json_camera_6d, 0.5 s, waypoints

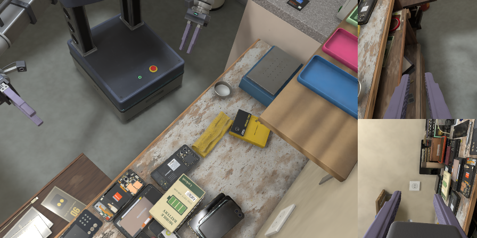R -381 -6 816, 77 62 -18, -10 40 91, 52. L 26 -262 1156, -35 89 30, -80 -45 40, 24. Camera 1740, 7 -46 -88
{"right": {"position": [-0.381, -0.006, 0.816], "rotation": [-0.635, 0.678, -0.370, -0.103, 0.400, 0.911], "gripper": 0.052}, "left": {"position": [0.026, -0.262, 1.156], "rotation": [-0.488, 0.104, -0.867, -0.800, -0.450, 0.397], "gripper": 0.024}}

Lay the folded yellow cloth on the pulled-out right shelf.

{"right": {"position": [-0.211, 0.012, 0.895], "rotation": [-0.515, 0.828, -0.222, -0.258, 0.097, 0.961], "gripper": 0.057}, "left": {"position": [0.026, -0.262, 1.156], "rotation": [-0.488, 0.104, -0.866, -0.800, -0.451, 0.397], "gripper": 0.024}}
